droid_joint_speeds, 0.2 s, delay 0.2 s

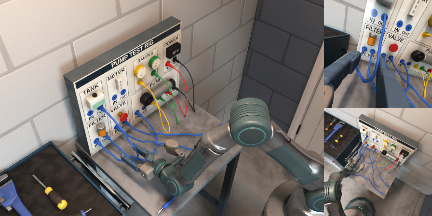R joints -43 39 118 46 -66 160, 620 331 989, 99 3 -13, 4 -100 5, 45. Torso joints 134. Base. Camera -77 804 2057, 53 -47 -71, -67 -75 0

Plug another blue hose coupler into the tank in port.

[-0.03, -0.05, 0.06, 0.04, 0.01, -0.01, 0.50, 0.000, 0.000, 0.000, 0.00]
